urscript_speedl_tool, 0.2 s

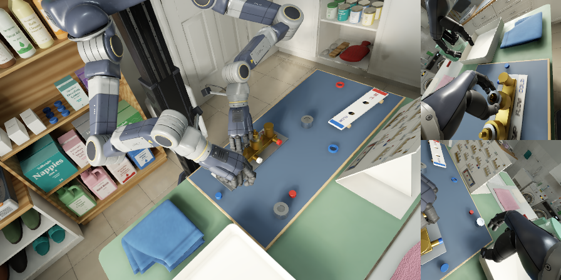R -67 592 408, 0 100 0, 97 0 -24, 52, tips 15 13 124, 24 80 125, 6 80 126, -10 40 66, -21 39 60. L -52 665 590, 0 100 0, 13 0 99, 30, tips 16 -23 124, 24 -68 125, 6 -68 125, -10 -43 55, -22 -42 51. Base. Camera 780, -16 71 68, 98 22 0

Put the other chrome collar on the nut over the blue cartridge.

speedl(in_tool([0.000, 0.000, 0.000, 0.00, 0.00, 0.00]), a=5) # right
rq_move(117) # right
set_thumb([0.000, 0.000, 0.000]) # right
set_index([0.000, 0.000, 0.000]) # right
set_middle([0.000, 0.000, 0.000]) # right
set_ring([0.000, 0.000, 0.000]) # right
set_little([0.000, 0.000, 0.000]) # right
speedl(in_tool([-0.001, 0.002, 0.054, 0.00, 0.00, 0.00]), a=5) # left
rq_move(215) # left
set_thumb([0.000, 0.000, 0.000]) # left
set_index([0.000, 0.000, 0.000]) # left
set_middle([0.000, 0.000, 0.000]) # left
set_ring([0.000, 0.000, 0.000]) # left
set_little([0.000, 0.000, 0.000]) # left
set_base([0.000, 0.000, 0.00])
